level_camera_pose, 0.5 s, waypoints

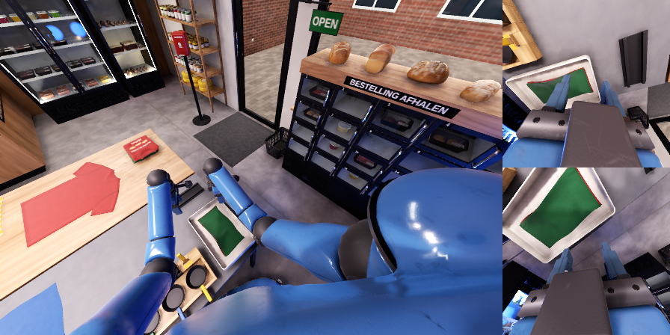R -153 736 431, 0 100 0, -27 0 96, 56. L -348 735 373, 0 100 1, -28 -1 96, 56. Base. Camera 938, 0 77 64, 100 0 0
R462684358500600500473500596056 L413684343500600501472499596056 B500500500

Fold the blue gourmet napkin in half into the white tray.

B496525510
